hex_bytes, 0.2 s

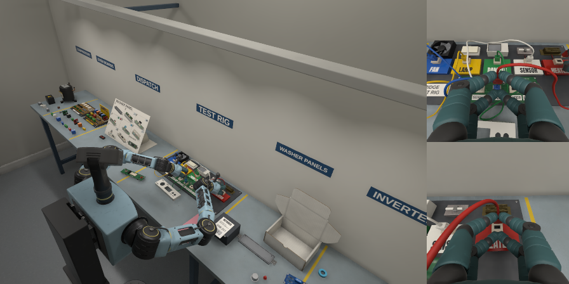R 109 1144 1173, 56 62 56, 72 -2 -69, 0, tips 19 -7 131, 19 9 132, -19 5 130, -19 -5 130. L -124 1090 1247, 50 67 55, 74 0 -67, 1, tips 19 8 130, 19 -9 129, -19 -5 131, -19 5 131. Base. Camera 1219, 3 57 82, 100 -5 0

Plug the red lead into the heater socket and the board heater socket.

7C17EE8057F08067EAFFF800800800800800800800800800800800800800800800800800800FFF800800800800800800800800800800800800800800800
